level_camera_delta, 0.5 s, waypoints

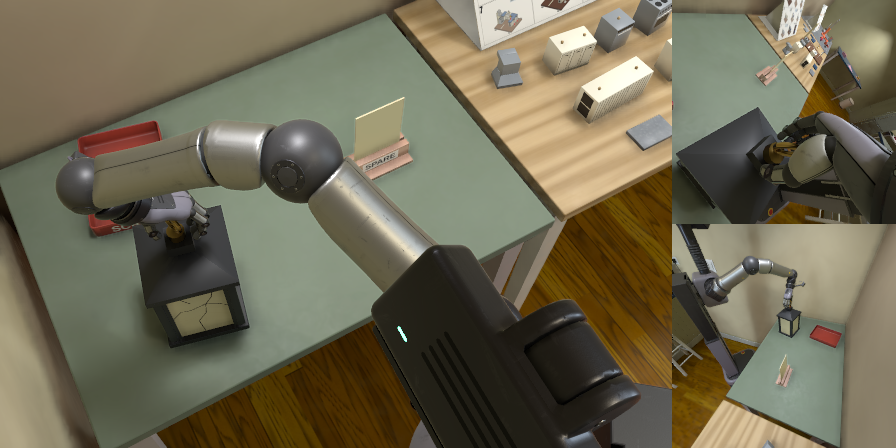R -248 943 557, -8 100 -3, 90 9 42, 40, tips 13 13 104, 18 65 105, 3 66 106, -10 66 103. Base. Camera 2002, -1 86 51, 100 1 0

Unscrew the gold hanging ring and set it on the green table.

R500504501500500500487t500507500i500495500m500492500r500492499 B500500500
